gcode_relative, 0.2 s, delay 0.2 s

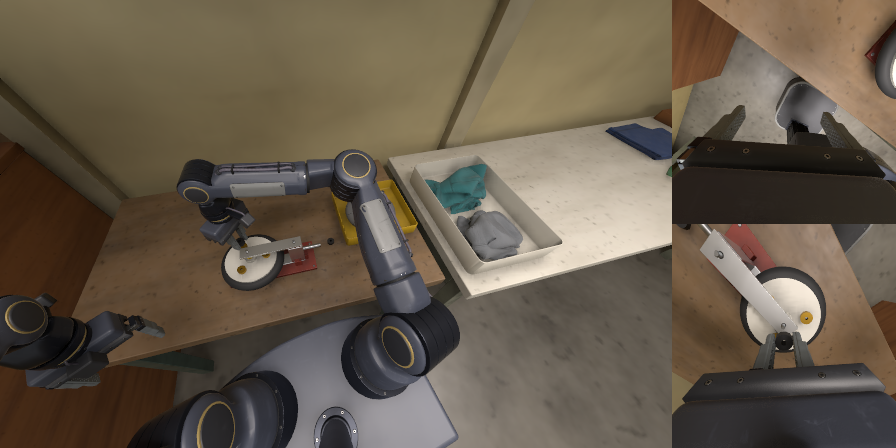R 452 95 974, 0 -1 -100, -73 68 0, 24. L 252 338 991, 0 0 -100, 36 -93 0, 110. Base. Camera 40 -26 1508, 55 -23 -80, -38 -92 0

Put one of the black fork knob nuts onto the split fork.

T1 G91 G1 X0.0 Y0.0 Z0.0 A0.0 B0.0 C0.0 S0.0
